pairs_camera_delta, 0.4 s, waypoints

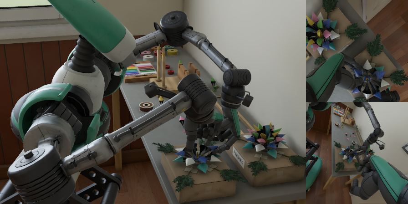R 96 102 1024, -7 87 50, 36 -44 82, 13, tips 17 27 106, 17 66 108, 6 44 74, -10 40 66, -22 39 59. L 178 132 1303, -71 69 14, -67 -62 -41, 17, tips 15 -30 125, 24 -63 126, 7 -63 126, -10 -40 66, -22 -39 60. Base. Camera 774, 0 -91 -42

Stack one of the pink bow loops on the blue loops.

R: position x=+0 y=+0 z=+0 grip=+1 thumb thumb_x=+0 thumb_y=+0 thumb_z=+0 index index_x=+0 index_y=+0 index_z=+0 middle middle_x=+0 middle_y=+0 middle_z=+0 ring ring_x=+0 ring_y=+0 ring_z=+0 little little_x=+0 little_y=+0 little_z=+0 | L: position x=+6 y=-1 z=+1 grip=+1 thumb thumb_x=+0 thumb_y=+0 thumb_z=+0 middle middle_x=+0 middle_y=+0 middle_z=+0 ring ring_x=+0 ring_y=+0 ring_z=-1 little little_x=+0 little_y=+0 little_z=+0 | base forward=+0 left=+0 turn_left=+0.0
